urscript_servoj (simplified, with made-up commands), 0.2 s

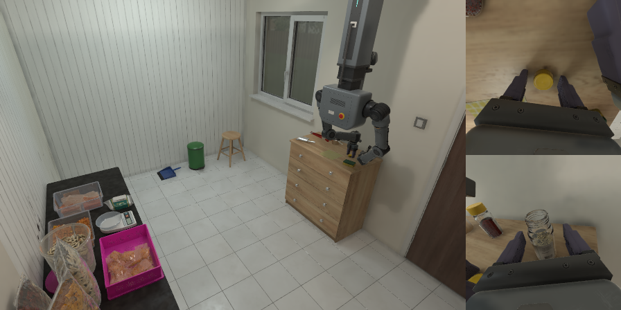R joints 24 6 -87 51 45 -5 -131, 530 42 911, 89 40 -23, 41 -91 0, 76. L joints 5 -10 -15 77 58 -80 124, 425 141 877, 0 0 -100, -26 -97 0, 61. Torso joints 641. Base. Camera -1706 -1241 2075, 45 76 -46, 86 -51 0
right: servoj([0.4127, 0.1117, -1.5206, 0.8886, 0.7805, -0.0890, -2.2846])
right: rq_move(49)
left: servoj([0.0948, -0.1821, -0.2637, 1.3384, 1.0086, -1.3963, 2.1588])
left: rq_move(90)
set_torso([0.641])
set_base([0.000, 0.000, 0.0000])

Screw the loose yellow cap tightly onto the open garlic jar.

right: rq_move(158)
left: rq_move(198)
